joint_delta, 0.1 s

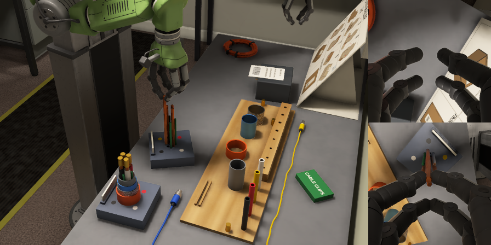R joints -13 -58 67 102 59 -146 -103, 293 -148 1009, 0 0 -100, -100 9 0, 2, tips 18 -10 146, 18 8 147, -18 5 145, -18 -5 145. L joints 54 38 -27 100 124 143 -75, 354 575 957, 0 -1 -100, 82 58 0, 15, tips 18 16 147, 18 -15 147, -18 -15 147, -18 15 147. Torso joints 844. Base. Camera 841 -904 1626, -44 66 -61, 83 55 0

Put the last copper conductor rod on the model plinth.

R485509483502486518501498t500516493i500477488m500481489r500519490 L500500500500500500500501t500501499i500500500m500500500r500500500 B500500500
